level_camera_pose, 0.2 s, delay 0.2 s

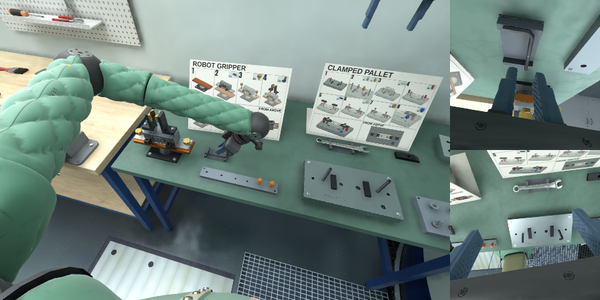R 462 228 656, 0 100 0, 99 0 -15, 110. L -21 630 536, -57 79 22, -36 -1 -93, 20. Base. Head 8 49. Camera 1556, 0 77 64, 100 0 0
R615557414500600500599500485110 L495657384443579522464499407020 B500500500 E500500

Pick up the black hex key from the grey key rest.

L496661383437576517473499404020
